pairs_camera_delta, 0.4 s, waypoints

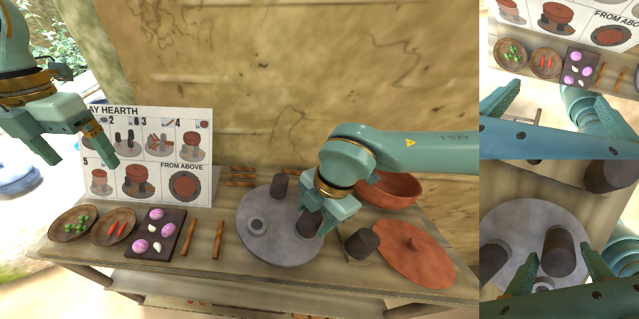R 175 142 408, -1 75 66, 42 60 -67, 62. L -298 1 318, 0 75 66, 100 5 -6, 110. Base. Head 5 41. Camera 1282, 0 -75 -66

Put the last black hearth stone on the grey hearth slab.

R: position x=+41 y=-23 z=-41 rotation rx=+0.1 ry=+4.1 rz=+3.6 grip=+3 | L: position x=+0 y=+0 z=+0 rotation rx=+0.1 ry=+0.0 rz=+0.0 | base forward=+0 left=+0 turn_left=+0.0
